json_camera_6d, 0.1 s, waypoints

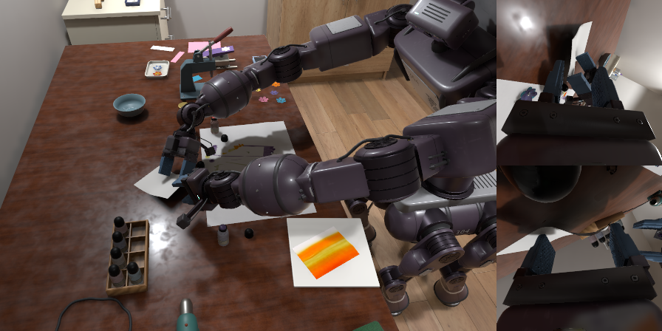R -210 22 1083, -24 96 -12, 78 11 -62, 81. L -164 62 976, -70 4 71, -42 -83 -36, 42. Camera 803, 2 -73 -69
{"right": {"position": [-0.210, 0.022, 1.083], "rotation": [0.585, 0.241, 0.774, 0.775, 0.114, -0.621], "gripper": 0.081}, "left": {"position": [-0.164, 0.062, 0.976], "rotation": [-0.576, 0.555, -0.600, -0.422, -0.830, -0.363], "gripper": 0.042}}

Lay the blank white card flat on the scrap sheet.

{"right": {"position": [-0.210, 0.026, 1.087], "rotation": [0.600, 0.239, 0.764, 0.764, 0.114, -0.635], "gripper": 0.081}, "left": {"position": [-0.211, 0.065, 1.022], "rotation": [-0.574, 0.556, -0.601, -0.422, -0.830, -0.364], "gripper": 0.042}}
